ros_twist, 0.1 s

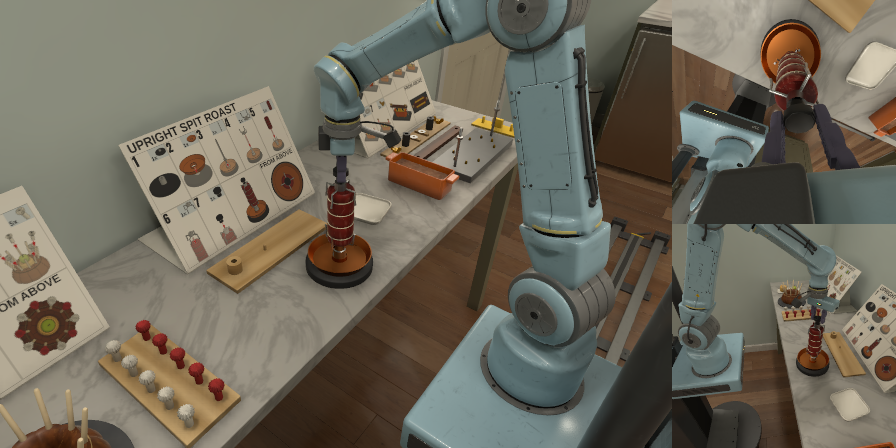R 491 -26 245, 0 1 -100, 65 -76 0, 30. Base. Camera 5 611 722, 49 -63 -60, -78 -62 1

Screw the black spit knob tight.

twist: {linear: {x: 0.026, y: 0.014, z: 0.000}, angular: {x: -0.05, y: 0.07, z: -1.96}}
gripper: {position: 0.000}
cmd_vel: {linear: {x: 0.000, y: 0.000}, angular: {z: 0.00}}
